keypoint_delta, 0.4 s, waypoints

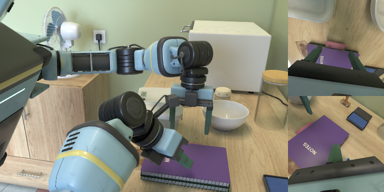R 101 374 512, 67 71 22, 57 -30 -77, 0. L 132 372 672, -1 99 -12, 98 -1 -21, 85. Camera 440, 0 38 92, 100 -1 0

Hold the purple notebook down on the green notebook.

R501503500499500500500500500 L502507501497501497497498495
